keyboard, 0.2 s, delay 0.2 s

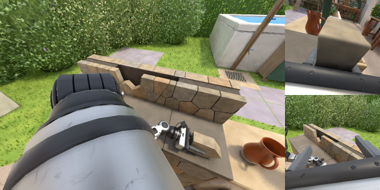R 360 53 -14, -37 7 93, 87 -32 37, 110. L 298 521 171, 91 17 -38, -39 0 -92, 51. Base. Head 63 43. Camera 1357, 0 69 72, 100 0 0

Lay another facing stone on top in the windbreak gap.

L> a32 r24 w26 i1 q1 x16
